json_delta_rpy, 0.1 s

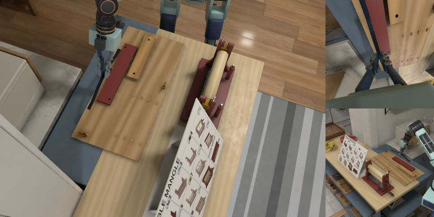R 583 -350 110, 34 -8 -94, 26 97 1, 11. Base. Camera 1169 -136 1108, -42 2 -91, -8 100 5

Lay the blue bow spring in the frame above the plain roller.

{"arm": {"position": {"x": -0.8, "y": 17.3, "z": 15.7}, "rotation": {"roll": -0.8, "pitch": 0.4, "yaw": -0.5}, "grip": 0.00}}
